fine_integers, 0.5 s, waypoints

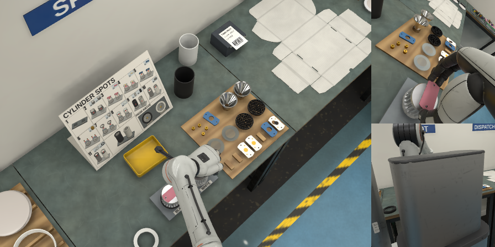R 432 -358 105, 1 1 -100, -11 -99 -1, 66, tips 21 23 177, 34 110 178, 9 110 178, -15 61 80, -31 59 72. Base. Camera 156 124 1566, 27 -36 -89, -75 -66 4
43175,-35790,10546,-31270,1745,-208,6573,2119,2274,17651,3378,10959,17789,897,10996,17792,-1452,6095,7968,-3123,5935,7226,0,0,0

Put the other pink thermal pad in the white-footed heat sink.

43201,-35837,10301,-31274,1754,-225,5099,2226,3219,17565,3360,10414,17789,900,10547,17721,-1485,6139,7936,-3046,5885,7275,-5,-5,0
